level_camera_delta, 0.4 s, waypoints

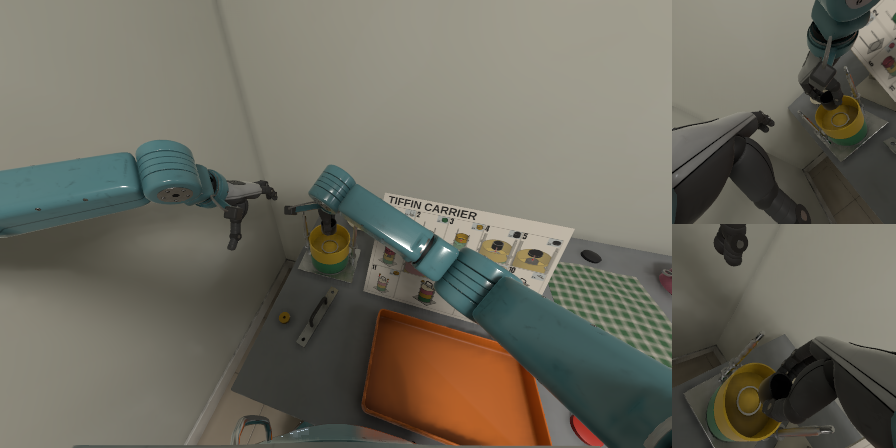R -20 446 432, 0 100 -1, 0 1 100, 37, tips 16 19 124, 21 71 126, 4 70 125. L -184 370 361, 0 100 0, -30 0 -95, 96, tips 15 37 106, 21 -130 107, 4 -130 108. Base. Head 0 46. Camera 628, 0 72 69, 100 0 0

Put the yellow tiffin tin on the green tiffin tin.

R501535508501500500485t500517497i499490498m501494498 L500500500t500500500i500500500m500500500 B500500500 E501500
